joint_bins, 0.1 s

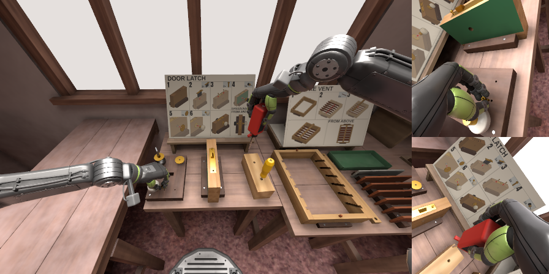R joints 109 55 -86 109 91 -70 27, 484 -173 323, 0 0 -100, 86 51 0, 36, tips 15 20 125, 21 71 126, 4 71 125, -13 71 122, -28 67 109. L joints 82 69 -106 130 55 -39 25, 370 178 70, 1 1 -100, -66 75 0, 3, tips 15 -36 124, 23 -53 125, 7 -55 125, -10 -40 65, -21 -39 58. Torso joints 419. Base. Head 0 43. Camera 105 0 592, 72 0 -69, 0 -100 0

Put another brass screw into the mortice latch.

128 128 128 128 128 128 128 58 128 128 128 128 128 128 128 128 128 128 128 128 128 128 128 130 128 129 130 131 125 128 6 128 128 128 128 128 128 128 128 128 128 128 128 128 128 128 128 128 128 128 128 128
